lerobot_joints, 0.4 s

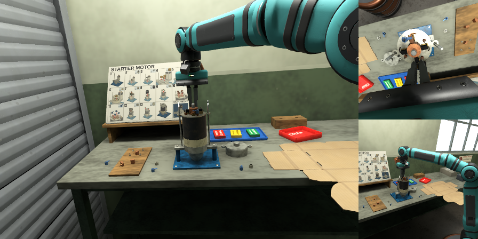R joints -2 10 80 0 90 28, 760 21 216, 0 0 -100, 44 90 0, 8. Camera 61 352 385, 90 -35 -28, -38 -92 -8
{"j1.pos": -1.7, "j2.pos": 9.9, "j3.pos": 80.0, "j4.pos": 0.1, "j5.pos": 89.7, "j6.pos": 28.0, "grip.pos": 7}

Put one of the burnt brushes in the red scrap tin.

{"j1.pos": -1.7, "j2.pos": 10.3, "j3.pos": 75.9, "j4.pos": 0.1, "j5.pos": 93.4, "j6.pos": 28.0, "grip.pos": 0}
